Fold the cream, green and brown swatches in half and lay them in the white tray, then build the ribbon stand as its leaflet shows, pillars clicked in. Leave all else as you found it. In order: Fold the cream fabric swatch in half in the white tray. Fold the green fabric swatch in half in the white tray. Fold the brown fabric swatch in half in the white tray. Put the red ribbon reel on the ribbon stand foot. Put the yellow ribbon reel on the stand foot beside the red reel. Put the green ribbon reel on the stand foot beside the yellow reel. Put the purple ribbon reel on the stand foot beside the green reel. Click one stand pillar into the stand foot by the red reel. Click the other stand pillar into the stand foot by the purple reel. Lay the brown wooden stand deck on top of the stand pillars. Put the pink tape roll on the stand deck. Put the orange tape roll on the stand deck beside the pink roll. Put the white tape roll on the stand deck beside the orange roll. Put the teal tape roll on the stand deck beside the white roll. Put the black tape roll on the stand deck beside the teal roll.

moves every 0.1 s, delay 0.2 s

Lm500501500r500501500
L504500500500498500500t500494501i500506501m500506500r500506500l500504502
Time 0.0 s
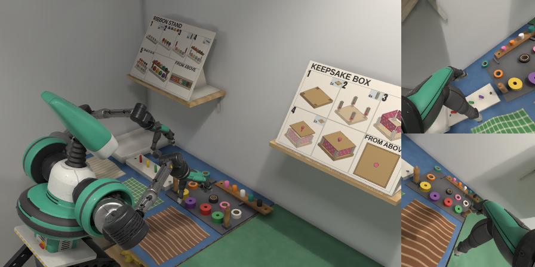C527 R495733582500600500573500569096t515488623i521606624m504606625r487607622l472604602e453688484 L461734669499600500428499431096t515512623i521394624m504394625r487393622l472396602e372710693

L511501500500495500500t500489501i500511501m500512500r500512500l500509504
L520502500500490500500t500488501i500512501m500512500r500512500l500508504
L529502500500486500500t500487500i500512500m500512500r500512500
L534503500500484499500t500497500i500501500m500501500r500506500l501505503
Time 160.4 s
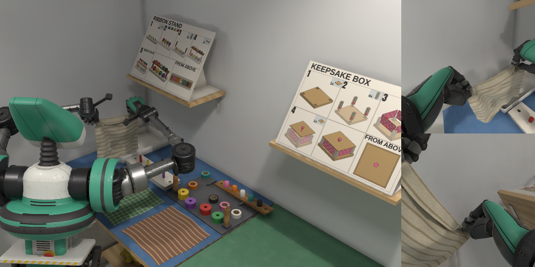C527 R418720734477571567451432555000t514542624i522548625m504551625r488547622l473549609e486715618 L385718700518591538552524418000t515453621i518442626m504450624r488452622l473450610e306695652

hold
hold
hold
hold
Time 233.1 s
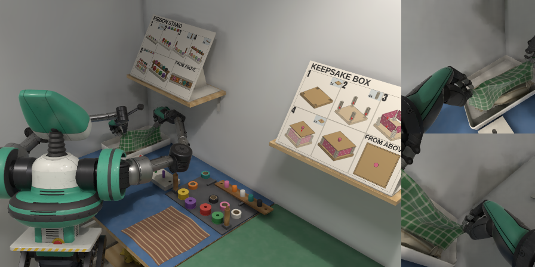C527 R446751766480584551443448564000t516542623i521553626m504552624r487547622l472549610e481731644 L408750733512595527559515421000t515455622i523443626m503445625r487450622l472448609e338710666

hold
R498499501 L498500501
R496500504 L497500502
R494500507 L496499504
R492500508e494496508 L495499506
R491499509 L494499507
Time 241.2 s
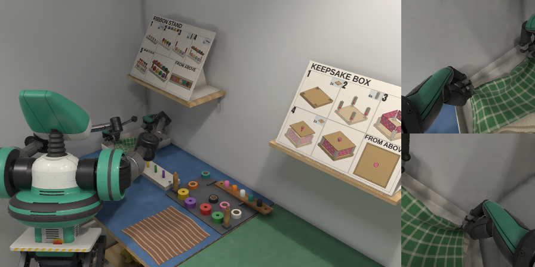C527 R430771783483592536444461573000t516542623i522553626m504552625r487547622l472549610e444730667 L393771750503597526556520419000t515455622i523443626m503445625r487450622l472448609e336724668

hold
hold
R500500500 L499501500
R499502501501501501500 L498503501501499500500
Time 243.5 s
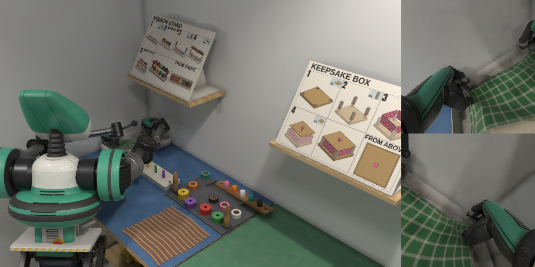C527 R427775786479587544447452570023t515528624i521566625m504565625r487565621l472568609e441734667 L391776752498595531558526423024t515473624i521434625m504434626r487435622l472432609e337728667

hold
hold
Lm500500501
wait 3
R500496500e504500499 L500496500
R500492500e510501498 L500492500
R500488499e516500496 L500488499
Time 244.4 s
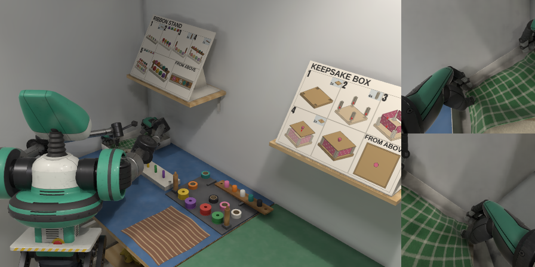C527 R427775786479587544447452570022t515528625i521565625m504565626r487566621l472568609e441734667 L391776752498595531558526423022t515472624i521435625m504435626r487434622l472432609e337728667

R500485498e518499495 L500485499
R500483498e516497496 L500483499
R500483499e512496498 L500483499
R500486499e508496499 L500486499
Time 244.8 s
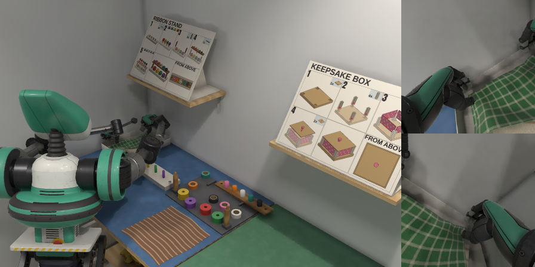C527 R427769785479588544447452571022t515528625i521565625m504566626r487566621l472568609e448733665 L391770752498595531558526423022t515472624i521435625m504435626r487434622l472432609e336726668

R500489499e506497500 L500491499
Re503498500 L500494500
hold
hold
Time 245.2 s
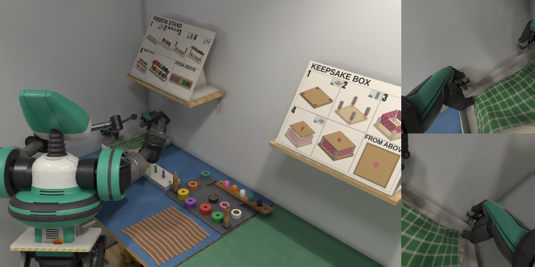C527 R427765785479588543447453571022t515528625i521565625m504566626r487566621l472568609e450732665 L391766752498595531558526423022t515472624i521435625m504435626r487434622l472432609e336724668

hold
R502494497t500496500i500505500m500504500r500504500l500504500 L501494497t500506500i500495500m500494500r500494500l500494500
R504487493501499501500t500490500i500510500m500510500r500510500l500510500 L503488493499501499500t500511500i500489500m500489500r500489500l500489500
R506479488i500510500m500510500r500510500l500510500 L505481490498502498500
R507475484i500507500 L506477487497503497500
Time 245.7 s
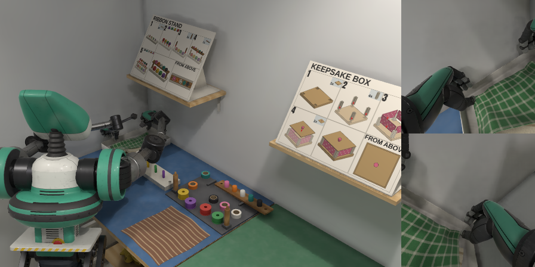C527 R428764784479588543447453571026t515526625i521567626m504568626r487568621l472570609e454732664 L391765752498595531558526423027t515474624i521432625m504432626r487431622l472429609e335723668

R508473482500500502500 L507474486497504497500
R508473482500499502500 L507473486498504497500
R508473482501499502500 L507474486498504497500
R508473483e522488485 L507473486497503497500e495482500
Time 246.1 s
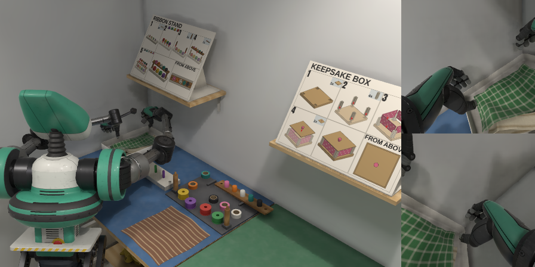C527 R431755778478587544448451570043t515518625i521576626m504576626r487576622l472578609e466729657 L394756746503596528555521419044t515482624i521424625m504424626r487424622l472422609e332719669

R508474483e520487486 L507473486497503497500e497477499
R508473483500499502500e517489487 L507474487497503498500e498479498
R507478486 L506479489498503498500e498486499
R505484490 L505484492498502498500e500490499
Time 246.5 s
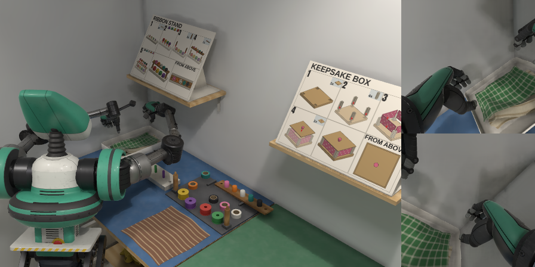C527 R434744771476586545448450569043t515518625i521576626m504576626r487577622l472579609e474725651 L397745741509597524552516416044t515483624i521424625m504424626r487424622l472422609e330711669

R502492495 L503492495e500493499
hold
hold
hold
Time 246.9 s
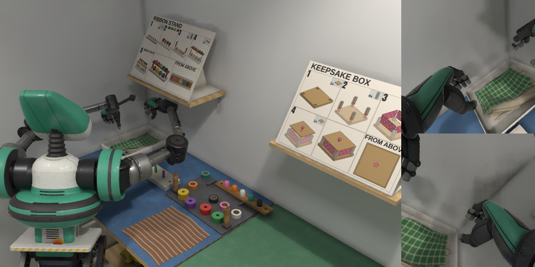C527 R436739768475586545449449569043t515518625i521576626m504576626r487577622l472579609e477723649 L399740738511597522551513415044t515483624i521424625m504424626r487424622l472422609e330708668

hold
L499499500 B497499500
B492496500
B485493500
B478490500
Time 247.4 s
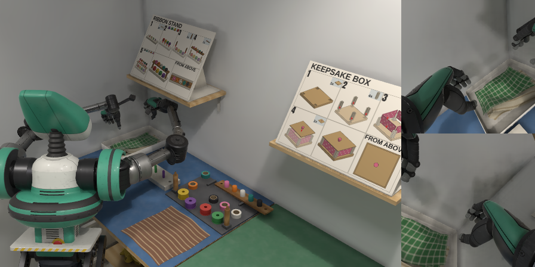C527 R436739768475586544449449569043t515518625i521576626m504576626r487577622l472579609e477723648 L399740738511597522551513415044t515483624i521424625m504424626r487424622l472422609e330708667

B471488500
B466485500
B460483500
B455480500
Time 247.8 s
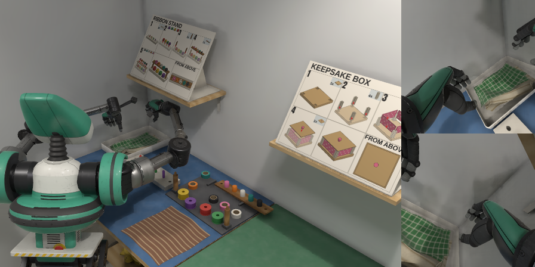C527 R440739758475586544449449569043t515518625i521576626m504576626r487577622l472579609e482723637 L403740728511597522551513415044t515483624i521424625m504424626r487424622l472422609e335708656

R501499498 B449478499
L501498498 B445476499
B441475499
B438473500
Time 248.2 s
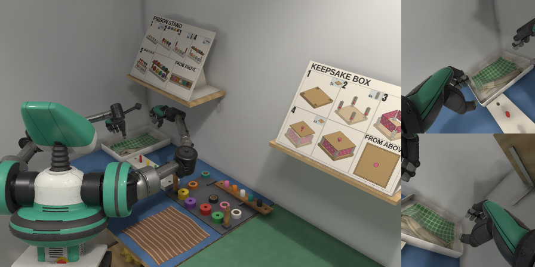C527 R449739739475586544449449569043t515518625i521576626m504576626r487577622l472579609e491723617 L411740709511597522550513415044t515483624i521424625m504424626r487424622l472422609e343708636

B435472500
B433470500
B431470499
B430469499
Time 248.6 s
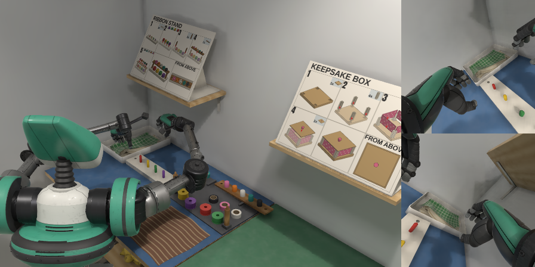C527 R459739713475586545449449569043t515518625i521576626m504576626r487577622l472579609e502723591 L422740683511597522550513415044t515483624i521424625m504424626r487424622l472422609e354708610

B429469499
B430469500
B431470500
B433471500
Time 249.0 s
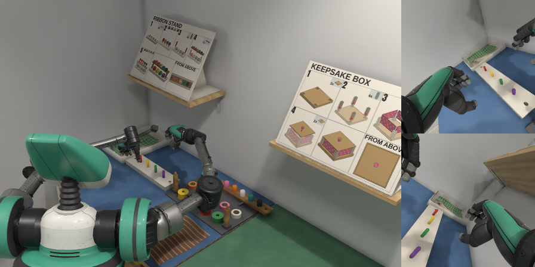C527 R472739684475586545449449569043t515518625i521576626m504576626r487577622l472579609e514723562 L435740654511597522550513415044t515483624i521424625m504424626r487424622l472422609e367708582

B434472500
B437473499
B441474499
B445476500
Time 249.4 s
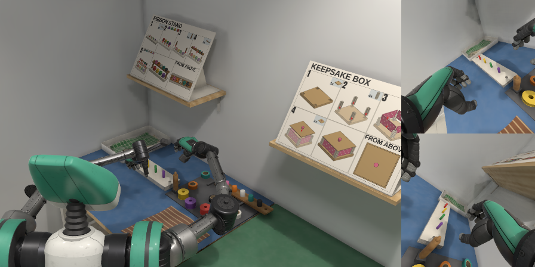C527 R483739657475586545449449569043t515518625i521576626m504576626r487577622l472579609e525723535 L446740627511597522550513415044t515483624i521424625m504424626r487424622l472422609e378708555

B450478500
B455480500
B460483500
B465485500
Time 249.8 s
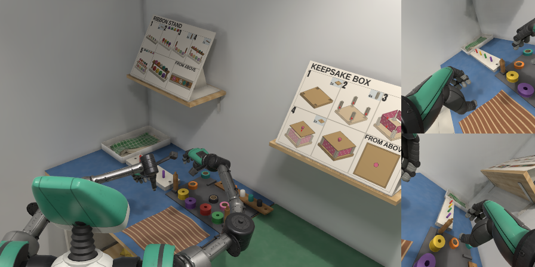C527 R493739635475586545449449569043t515518625i521576626m504576626r487577622l472579609e534723514 L456740605511597522550514414044t515483624i521424625m504424626r487424622l472422609e387708534

B471488499
B478490500
B485493500
B492496500
